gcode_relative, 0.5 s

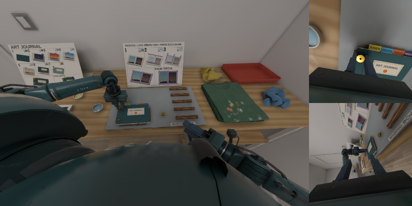R 326 -20 156, 39 91 -18, 12 -24 -96, 55. L 378 365 39, -1 0 -100, 41 -91 0, 22. Base. Head 22 50. Camera 101 29 536, 60 24 -77, 38 -93 0

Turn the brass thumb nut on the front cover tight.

T2 G91 G1 X0.4 Y-0.9 Z-0.4 A-0.5 B-0.5 C-60.0 S0.0
